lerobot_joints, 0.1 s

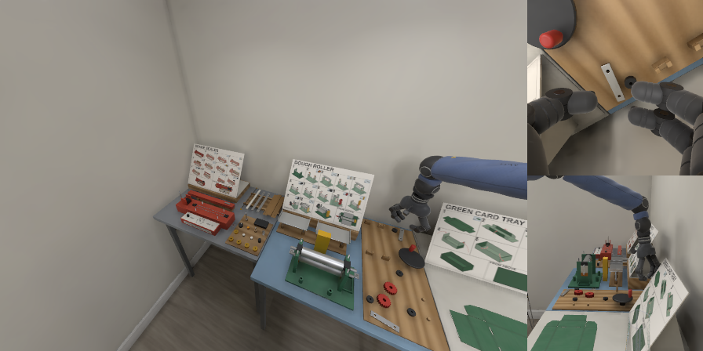R joints 99 31 -124 70 -62 6 80, 975 -365 130, 14 -11 -98, 63 77 1, 33, tips 0 -30 159, 15 26 160, -15 25 160. Torso joints 793. Base. Camera 140 30 828, 75 35 -56, 42 -91 -1
{"j1.pos": 98.6, "j2.pos": 31.2, "j3.pos": -123.7, "j4.pos": 70.4, "j5.pos": -62.3, "j6.pos": 6.0, "j7.pos": 80.4, "grip.pos": 22, "thumb_x.pos": 0.0, "thumb_y.pos": -30.2, "thumb_z.pos": 159.4, "index_x.pos": 15.2, "index_y.pos": 25.7, "index_z.pos": 159.9, "middle_x.pos": -15.2, "middle_y.pos": 25.3, "middle_z.pos": 160.1, "t1.pos": 793.4, "forward.pos": 0.0, "left.pos": 0.0, "turn_left.pos": 0.0}

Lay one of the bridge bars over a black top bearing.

{"j1.pos": 99.0, "j2.pos": 30.5, "j3.pos": -125.3, "j4.pos": 68.7, "j5.pos": -61.0, "j6.pos": 9.9, "j7.pos": 70.8, "grip.pos": 20, "thumb_x.pos": 0.0, "thumb_y.pos": -27.4, "thumb_z.pos": 158.8, "index_x.pos": 15.2, "index_y.pos": 25.1, "index_z.pos": 160.0, "middle_x.pos": -15.2, "middle_y.pos": 25.8, "middle_z.pos": 159.2, "t1.pos": 793.6, "forward.pos": 0.0, "left.pos": 0.0, "turn_left.pos": 0.0}
